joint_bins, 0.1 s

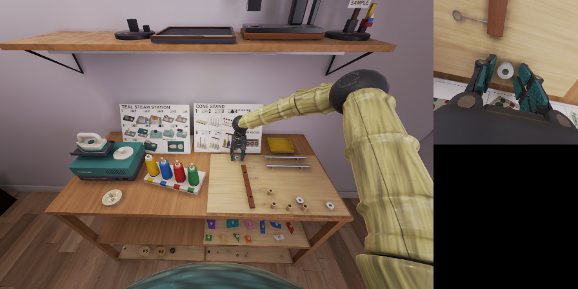R joints 107 14 39 81 -59 -51 48, 843 -73 32, -1 -1 -100, 0 100 -1, 46. Torso joints 706. Base. Camera 135 5 742, 75 5 -66, 6 -100 0

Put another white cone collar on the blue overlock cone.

128 128 128 128 128 128 128 105 128 128 128 128
